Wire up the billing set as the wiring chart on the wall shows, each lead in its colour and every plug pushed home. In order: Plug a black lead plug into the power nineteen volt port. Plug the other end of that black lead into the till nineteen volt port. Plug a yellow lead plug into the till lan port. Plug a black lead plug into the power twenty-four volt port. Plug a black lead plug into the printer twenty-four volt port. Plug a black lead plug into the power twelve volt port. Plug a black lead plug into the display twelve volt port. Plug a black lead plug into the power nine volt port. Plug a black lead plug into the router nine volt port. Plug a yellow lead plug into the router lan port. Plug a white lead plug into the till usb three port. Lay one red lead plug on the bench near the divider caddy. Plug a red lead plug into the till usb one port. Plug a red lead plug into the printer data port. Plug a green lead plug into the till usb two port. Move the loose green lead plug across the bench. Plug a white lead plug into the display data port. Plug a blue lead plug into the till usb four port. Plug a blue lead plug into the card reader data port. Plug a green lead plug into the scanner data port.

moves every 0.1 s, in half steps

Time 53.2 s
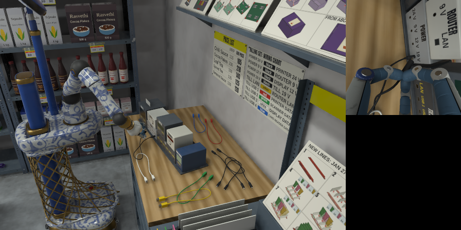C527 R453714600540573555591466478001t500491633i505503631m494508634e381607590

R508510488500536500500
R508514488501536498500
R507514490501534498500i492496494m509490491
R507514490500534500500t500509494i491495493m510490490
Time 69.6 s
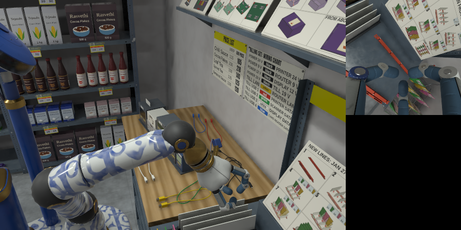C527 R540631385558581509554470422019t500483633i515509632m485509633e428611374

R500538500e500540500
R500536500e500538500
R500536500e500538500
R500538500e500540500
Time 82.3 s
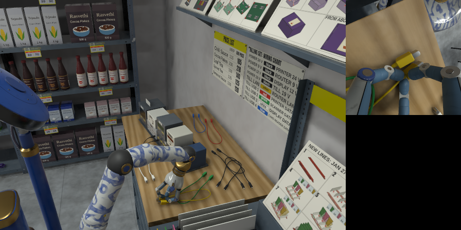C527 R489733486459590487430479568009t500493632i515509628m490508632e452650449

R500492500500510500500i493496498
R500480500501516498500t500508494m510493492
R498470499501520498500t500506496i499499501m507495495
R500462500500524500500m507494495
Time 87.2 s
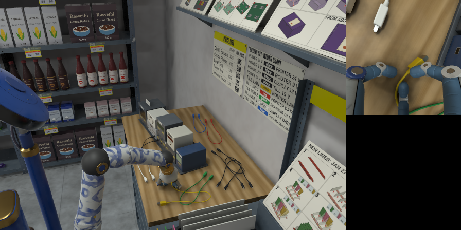C527 R495732513508590542594479528025t500479633i518510632m482510632e433642439

R499494502
R500486500
R501476498i499500500
R501464498i496498497
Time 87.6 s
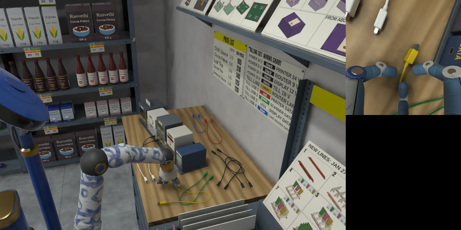C527 R495728513508591542594479528028t500479633i521513636m482510633e432642438

R500460500i496497497
R500474500
R500492500
hold
hold
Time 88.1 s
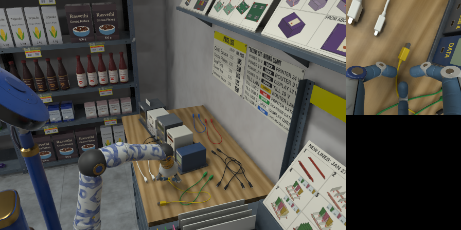C527 R495724513508591542594479528025t500479633i518510633m482510633e431641436

R498498504493486497500t500499500i500500499m499501500
R499498506486474493500
R498496508482470492500
R497494507483468490500
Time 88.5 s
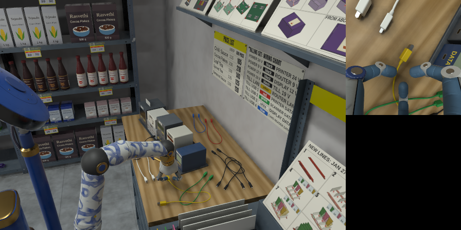C527 R495723514506594534587479544026t500479633i518510632m481511633e433642439

R497496507484468488500
R499496506484470488500
R497496505484470488500
R497496507486470487500
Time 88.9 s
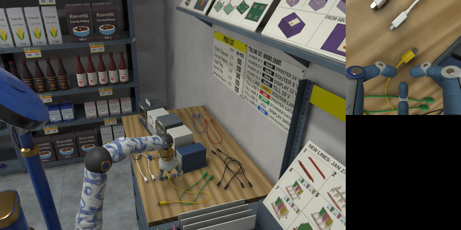C527 R494723515507597524572478566027t500479633i518510632m481511633e434643443

R497496507487470485500
R497496507487470485500
R495498506488472483500
R495498506488472483500
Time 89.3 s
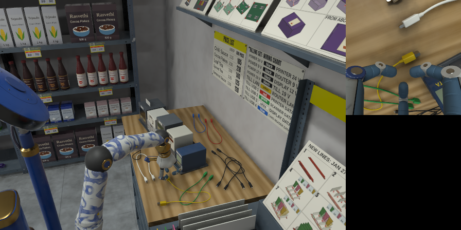C527 R493722516514598517552478583027t500479633i518510632m481511633e434643444

R495496506489470482500
R497496505491470481500
R496496505491470481500
R495496506492472479500
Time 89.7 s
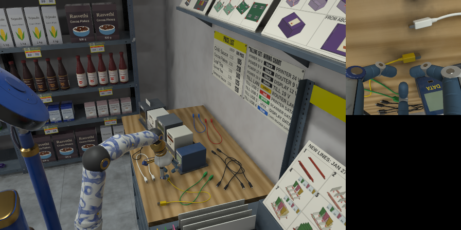C527 R493721517523596514531479593027t500479633i518510632m481511633e432643444

R496496505496474480500
R496496503497476483500
R498496504498480486500
R498498504499486488500
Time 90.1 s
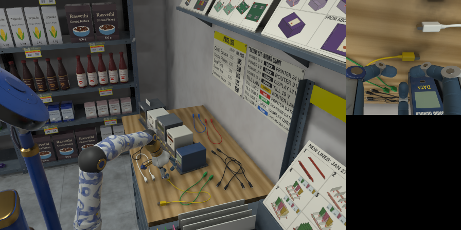C527 R492720519534593517508480598027t500479633i518510632m481511633e429642441

hold
hold
R500500500500500500500t500506503i492496502m508496502
Rt500508508
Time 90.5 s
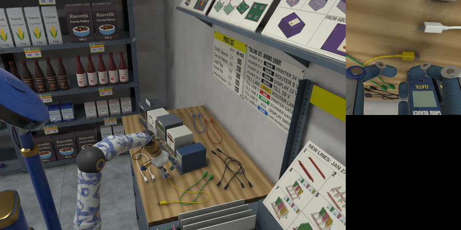C527 R492720519536592517504480598024t500480633i517510633m482510633e429642441

Rt500509507i492495502m508495502
Rt500513502i492495501m508495501
Rt500514499i492495501m505496502
Rt500510499i492495501m502498503
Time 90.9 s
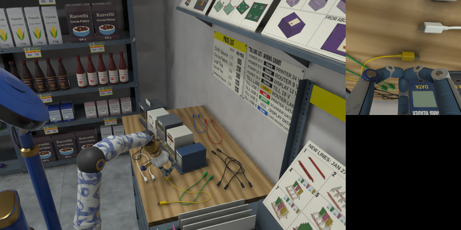C527 R492720519536592517504480598000t500494640i507504636m492505636e429642441

Rt500505500i492495500m499500504
Rt500504499i493495500m498501504
Rt500504499i495496502m497501505
Rt500504499i497497502m497502504
